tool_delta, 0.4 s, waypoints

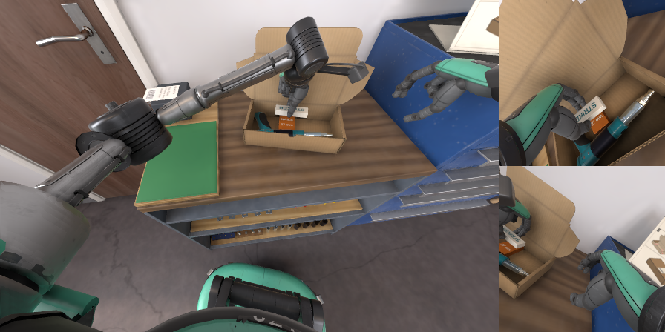R 345 253 328, -15 94 31, -1 -31 95, 50, tips 15 15 124, 24 79 126, 7 80 125, -10 40 66, -22 39 59. L 108 320 416, -13 99 3, -28 -1 -96, 23, tips 15 -28 124, 24 -68 125, 7 -65 125, -10 -43 56, -22 -42 51. Base. Head 12 42. Camera 1179, -4 83 56, 100 5 0

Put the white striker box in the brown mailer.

R500500501500500500501t500500500i500501500m500500500r500500500l500500500 L504495538500500499485t500487496i499503499m500511496r500500500l500500500 B500500500
